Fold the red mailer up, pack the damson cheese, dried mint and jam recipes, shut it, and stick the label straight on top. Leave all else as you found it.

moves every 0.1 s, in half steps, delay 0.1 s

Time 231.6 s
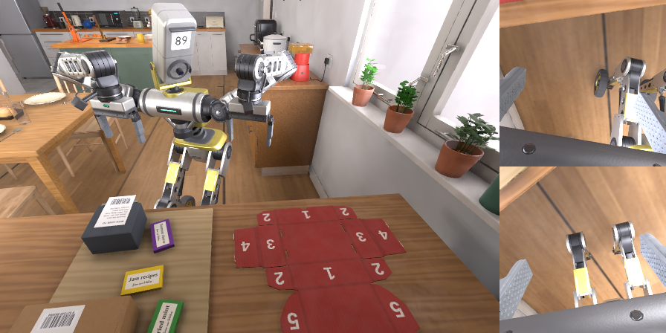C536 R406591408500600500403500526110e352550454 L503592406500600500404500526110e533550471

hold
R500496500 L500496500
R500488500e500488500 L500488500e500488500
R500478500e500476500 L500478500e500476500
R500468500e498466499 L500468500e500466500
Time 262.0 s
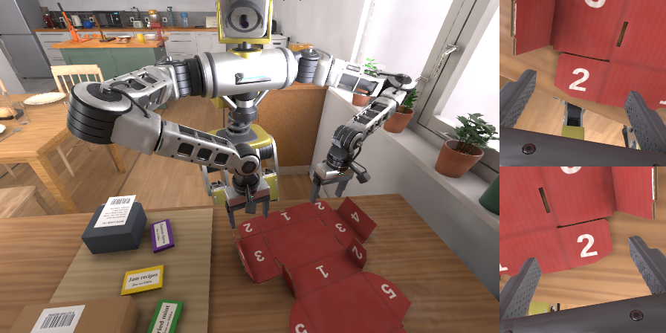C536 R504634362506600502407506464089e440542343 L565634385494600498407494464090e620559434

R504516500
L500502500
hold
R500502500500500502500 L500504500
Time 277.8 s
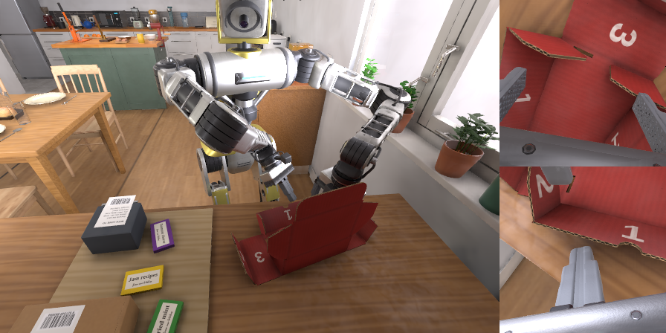C536 R541634386551574457436500423000e490554354 L560627364490599505552510415109e610565417

R516486460
R516494456
R516500456
R516510458
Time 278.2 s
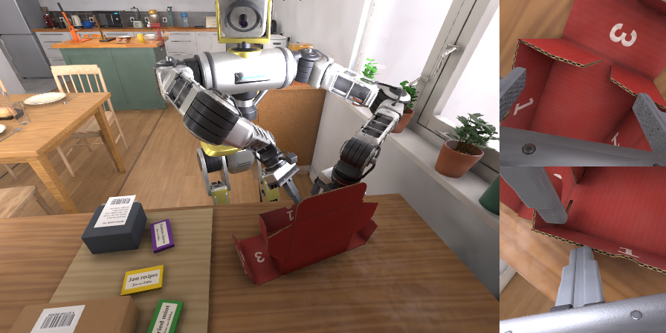C536 R543630379552574457437500422000e486548352 L560627364490599505552510415109e610565417

R514518460
R512526466
R508530474
R504530486
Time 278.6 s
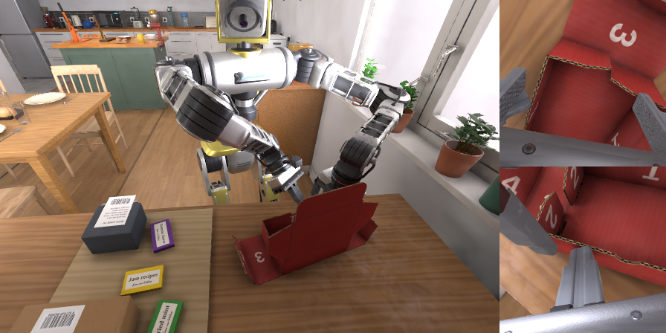C536 R545630373553573457437500422000e483546350 L560627364490599505552509415110e610565417

hold
hold
hold
L498534510502498500500
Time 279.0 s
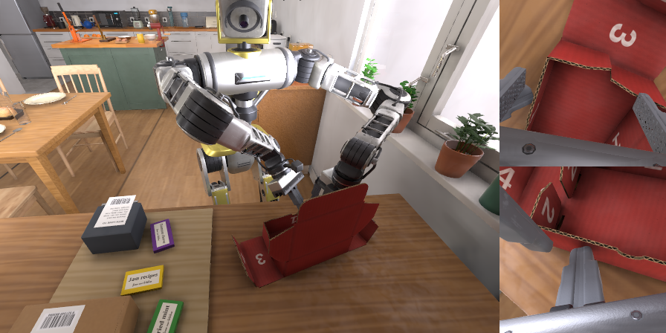C536 R546632372552574457437500423000e483547350 L560627364490599505552509415110e610565417

L498540510492496492500
L498542510488496490500
L498540510490498492496
R502498496 L500534508498498498500
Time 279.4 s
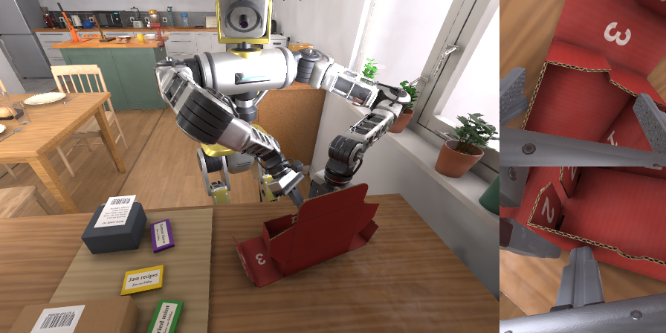C536 R546632372552574458437500423000e483547350 L560630364500600490554492416110e611565419

R498490502 L500530508508500504495
R490482514502502502500 L502528508
R478480520506504502512
R460478508518512506500
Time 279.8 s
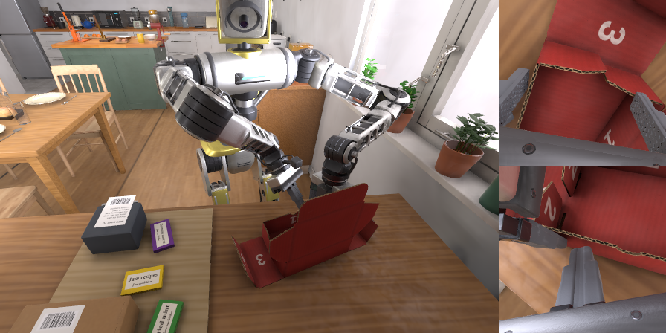C536 R544629375551575458436500423000e483545350 L560630363502599486553487417104e611566420

R444472488526518510523
R436472471530520512500
R436478459530520512520
R436486441530520512500
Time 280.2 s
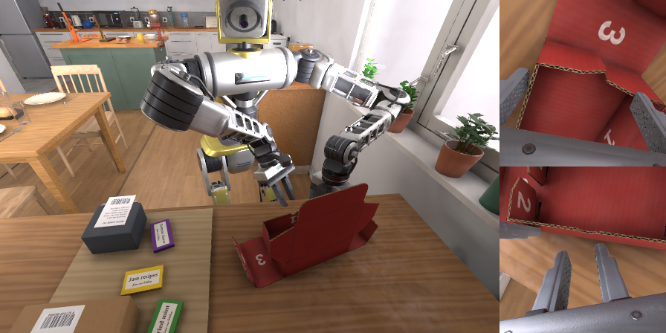C536 R532623372540585467426509433040e471538346 L560630363502599486553487417104e611566420

R439490424530520512521
R443492414528518512500e394482499
R445494412526518510521e394512501
R445500412528518510500e414516505
